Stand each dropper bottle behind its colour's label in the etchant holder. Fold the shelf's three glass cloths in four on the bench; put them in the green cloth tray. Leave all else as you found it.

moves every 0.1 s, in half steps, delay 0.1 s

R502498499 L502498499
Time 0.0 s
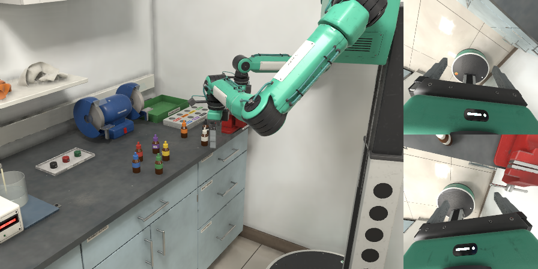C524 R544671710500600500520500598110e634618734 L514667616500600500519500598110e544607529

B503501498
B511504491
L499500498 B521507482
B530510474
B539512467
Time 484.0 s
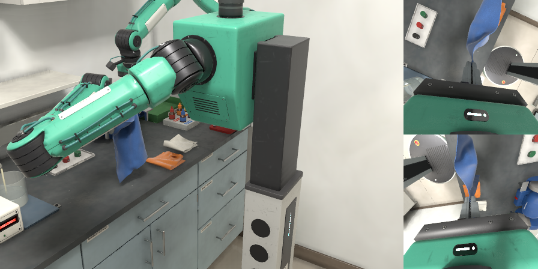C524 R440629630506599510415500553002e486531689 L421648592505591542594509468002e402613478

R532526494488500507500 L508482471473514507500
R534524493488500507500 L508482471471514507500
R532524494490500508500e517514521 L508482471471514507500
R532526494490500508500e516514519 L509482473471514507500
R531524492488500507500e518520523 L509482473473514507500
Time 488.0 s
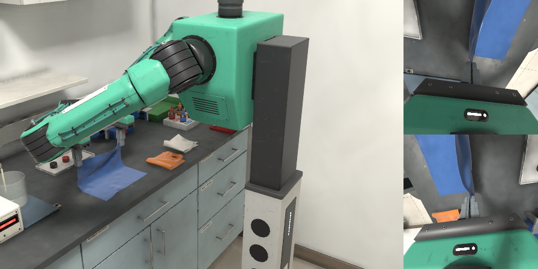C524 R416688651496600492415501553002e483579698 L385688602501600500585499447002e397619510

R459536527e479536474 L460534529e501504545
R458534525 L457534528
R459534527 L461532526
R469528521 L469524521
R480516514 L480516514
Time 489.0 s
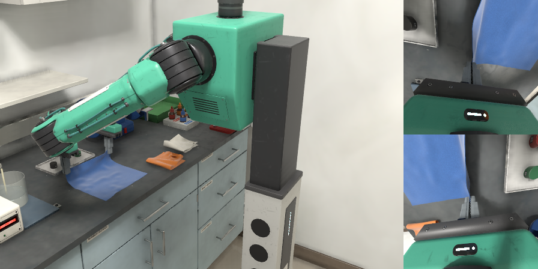C524 R402700660495600493415500553002e477593689 L371700611500600500585500447002e398622525

hold
R507484497 L509484494
R515470490 L515470490
R526460483e506466515 L524460484
R532458479 L534458478
R542466475 L543466472
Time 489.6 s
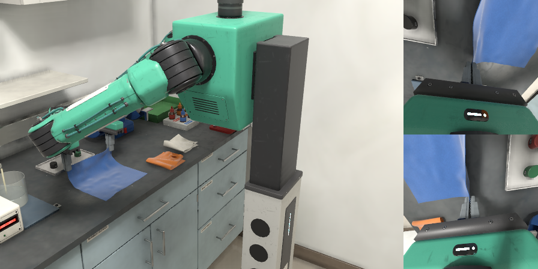C524 R404695658495600493415500553002e478588692 L374694609500600500585500447002e397621521

R548476470 L550478469
R550484469e506480510 L552488469
R550494469 L552494469
R549504467 L551506467e505502470
R552512469 L551516467
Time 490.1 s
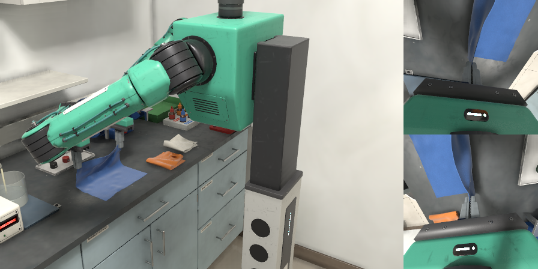C524 R417689651495600493415500553002e482580697 L387689601500600500585500447002e397621510

R550518469e518528512 L550520469
R548524470e520542512 L549526472
R544528474e510530504 L542530475
R537530479e501522497 L536532477
R532532479e500524496 L532532479
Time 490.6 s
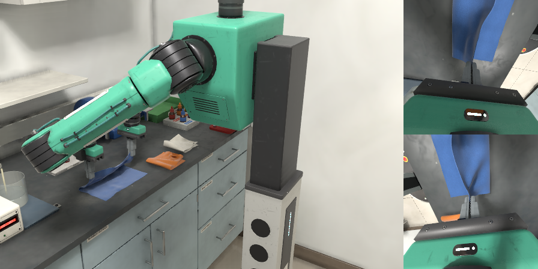C524 R430695642495600493415500553002e485585699 L400696593500600500585500447002e400623502

R531532479 L533534480
R528530484e508534499 L528530484
R523528487e519546503 L523524487
R520524490 L519520488
R518522491 L519520488
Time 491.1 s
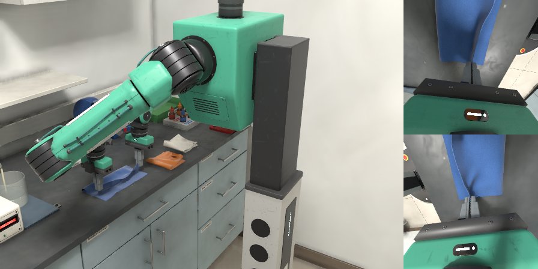C524 R437704637496600493415500553002e487594698 L407704588500600500585500447002e403627498

R514516492 L516516491
R510510494 L510510494
L507504497
R504502499
hold
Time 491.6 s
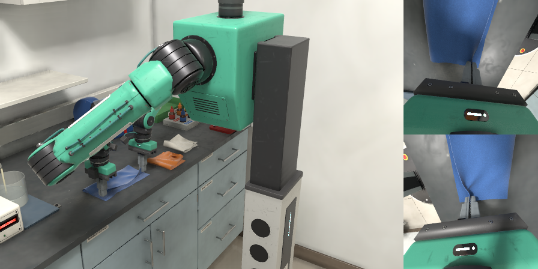C524 R440709636495600493415500553002e488598698 L410708586500600500585500447002e405629497

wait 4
L501498497
hold
hold
hold
R504498499500500500540 L503498501500500500540
R506498498 L502496499
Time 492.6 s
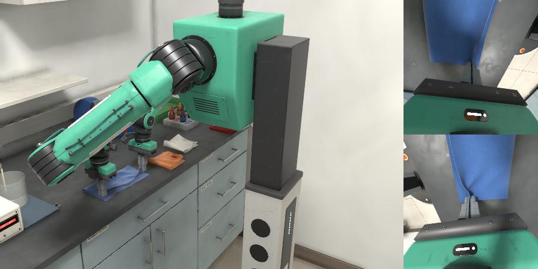C524 R440709636495600493415500553002e488598698 L410708585500600500585500447002e405629497

L502496499
hold
hold
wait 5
R504498499
hold
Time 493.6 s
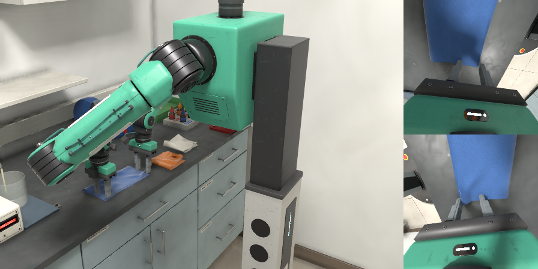C524 R440709636496600493415500553042e488598698 L410708586500600500585500447042e405629497

R502498499
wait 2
R502494499 L502488499
R502488499 L502478499
R503484501 L500468500
R503482503 L496464501500498500500
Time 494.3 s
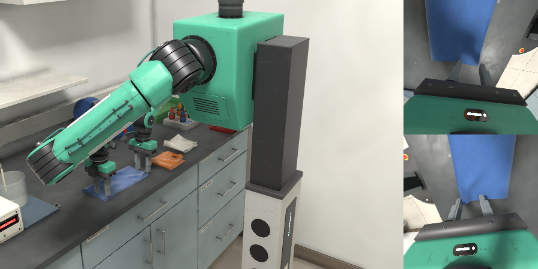C524 R440707635496600493415500553042e488597698 L411706586500600500585500447042e405628496

R503480503 L496474501500486500500
R503480501 L499486503500476500500
R503482503 L501492502500472500500
R504482505 L499494503500470500500
R504474511498500501500 L498494505500470500500
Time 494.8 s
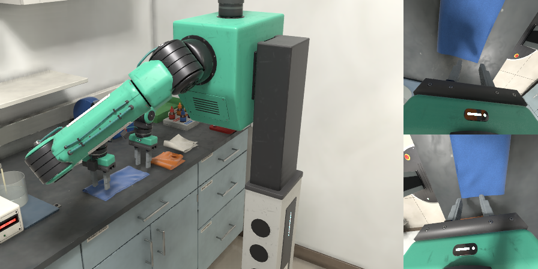C524 R441703636496600493415500553042e489594700 L410700586500600500592500461042e404627496

R507468519 L500494504500470500500
R509466522497500503500 L499492503498470501500
R510468524e524476523 L497492503498470501500
R510468526496500501500e523474521 L498494505500470500500
R510468524496500501500e526474522 L498494505500470500503
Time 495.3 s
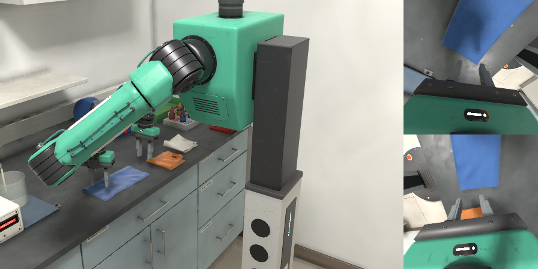C524 R442695641494599491415499553042e494588706 L408699587500600500599500489042e406629496

R508468525e525476520 L497494503500470500500
R510470524496500501500e527478519 L497494503501470502500
R508468527 L498494505501470502500
R510468526496500501500 L498494505500472500500
R510468524497500503500 L497492503500472500500
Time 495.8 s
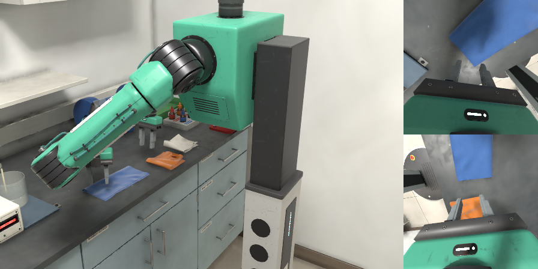C524 R444686649492599488415500553042e502581712 L407698588500600500598500519045e407632497

R508468525 L497494503500470500500
R508468525498500501500 L497494503500470500500e500504506
R508468525496500501500 L497494503500470500500
R510468524496500501500 L497494503500470500500
R510468524496500501500 L500494504500470500500
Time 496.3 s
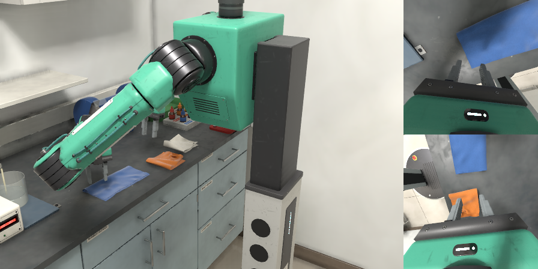C524 R446677656490598485415500553042e511576716 L406696590500600500589500546045e408633498

R510468524497500503500 L497492503500470500500
R510468524e528480510 L497494503500470500500
R508468525498500501500e527478509 L497494503500470500500e503502507
R508468525496500501500 L497494503500470500500
R508468525 L497494503500472500500
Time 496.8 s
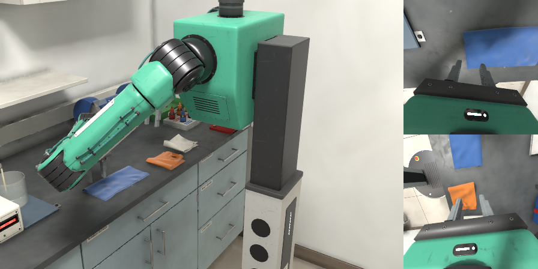C524 R448669663489598482415500553042e521570720 L405695591500600500572500570045e410635499

R509468522496500501500 L497494503500472500500
R509476516 L497494503500478500500
R505484513 L500496500500484500500
R502490506501500502500 L500498500
hold
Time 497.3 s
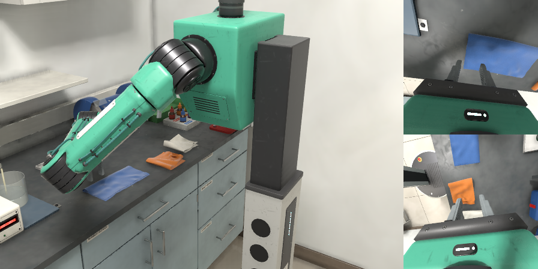C524 R450662669488597480415500553042e529568722 L404694592500600500553500584045e411637500

R501498497500500500500
L501498497
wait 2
L501498497
R501500497
hold
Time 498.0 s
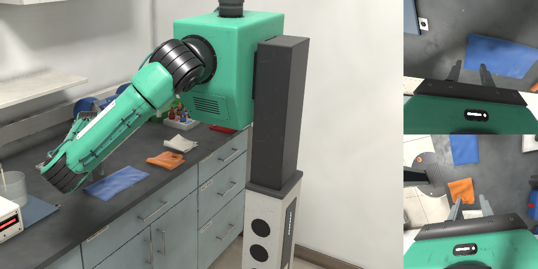C524 R450662669487597480415500553042e529568722 L403694592500600500553500585045e411637500

R501498497
hold
hold
L502508499
L502520499
L502530499502500499500
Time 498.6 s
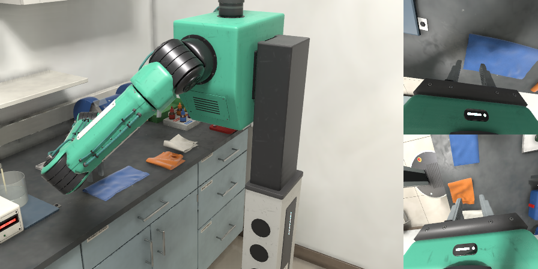C524 R450662669487597480415500553042e529568722 L404695592500600500553500585045e411637500

L503538501504502499500
L503540501
L503540501
L503534501502500499500
L504528499502502499500
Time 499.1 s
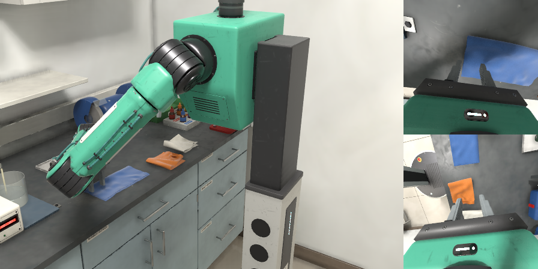C524 R450662669487597480415500553042e529568722 L404706593501600501554498584045e414640501

L501522497
L501516497
L500512500
L500508500
hold
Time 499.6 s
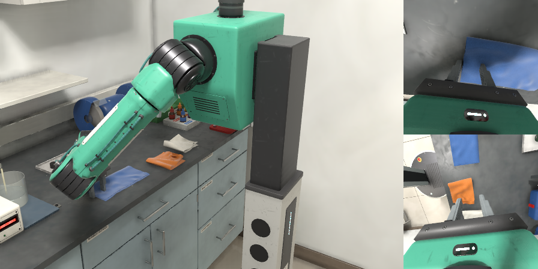C524 R450662669487597480415500553042e529568722 L404712593502600502555497584045e416642501

L501502497
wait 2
L503502501500500500496
L505502502500500500491
L506502504
L505502502502500499493
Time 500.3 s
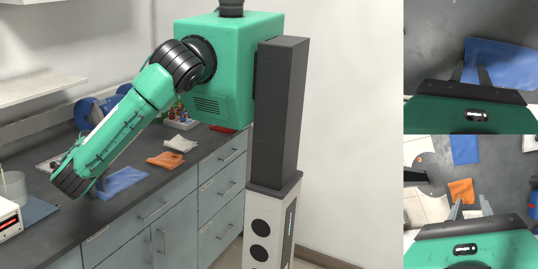C524 R450662669487597480415500553042e529568722 L404712593502600503555497584035e416642501

L505502502
L505502502500500500496
L506502504500500500500
L506502504502500499494
L506502504
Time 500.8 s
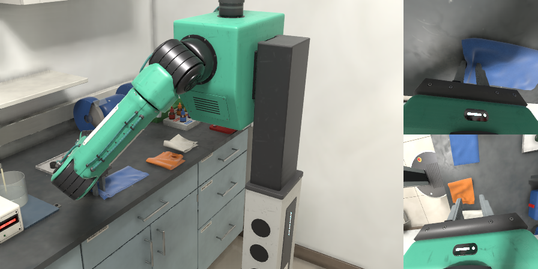C524 R450662669487597480415500553042e529568722 L405712595502600504554496584024e416643502

L505502502501500497495
L508502503503500497500
hold
L504502500502500499500
hold
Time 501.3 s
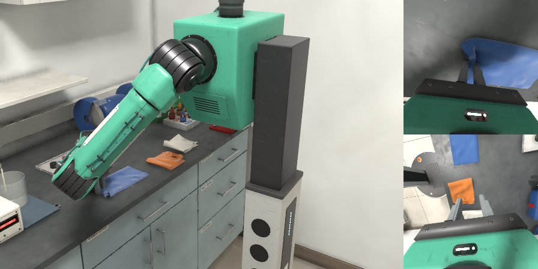C524 R450662669487597480415500553042e529568722 L406712596504600506554493584013e416643502

hold
L500500496500500500493
L498500490500500500493
hold
hold
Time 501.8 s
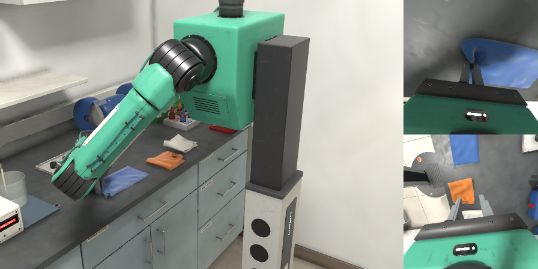C524 R450662669487597480415500553042e529568722 L405711595504600506554493584007e416643501

hold
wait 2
L503494501498500501500
L506486504496500501500
L510478509495500504500
L512474515495500504500
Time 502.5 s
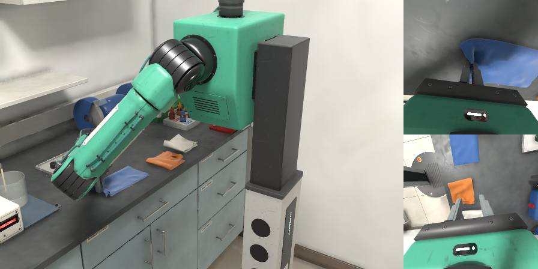C524 R450662669487597480415500553042e529568722 L406709596503600505554494584006e416643502

L513470516495500504500
L512468515493500503490
L513468516494500502500
L514468520
L517468521
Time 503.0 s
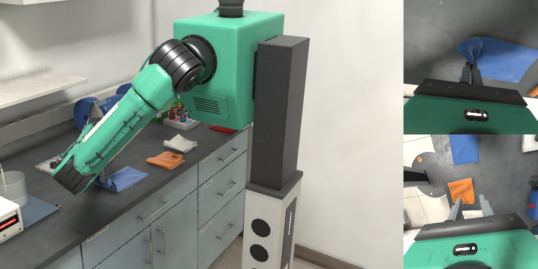C524 R450662669487597480415500553042e529568722 L409701601500600500554500584005e415642508

L518468523
L519472525e491496532
L520476529
L523480530
L523484530
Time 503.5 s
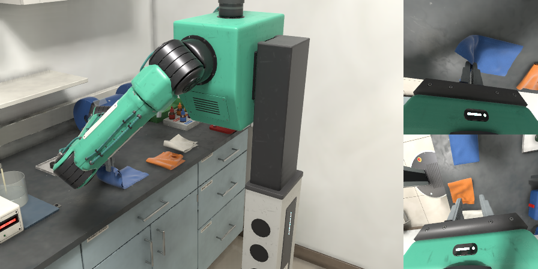C524 R450662669487597480415500553042e529568722 L414694609500600500554500584005e413642515

L518488523
L513490516
hold
hold
L501500497
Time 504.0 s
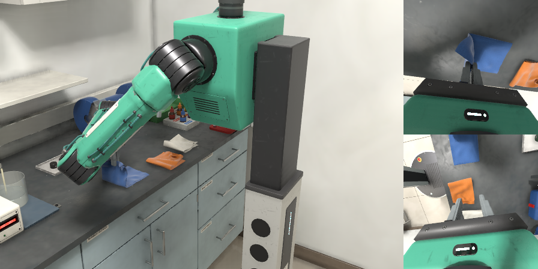C524 R450662669487597480415500553042e529568722 L417692614500600500554500584005e414643522

hold
hold
L507500506
L512502515500502500500
L519504525
L523506532500502500500
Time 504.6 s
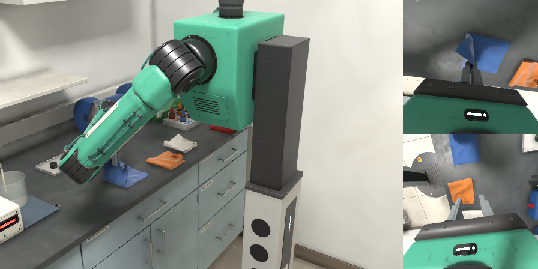C524 R450662669487597480415500553042e529568722 L419692616500600500555500584005e414643524

L524508529501502502500
L522512528501502502500
L521518526
L518522523
L517522521
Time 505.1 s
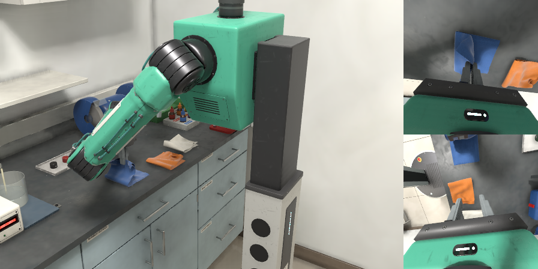C524 R450662669487597480415500553042e529568722 L424696624500600500556500583005e418645532

L516524519
L515524516
L511522511
L508524510
L507524508
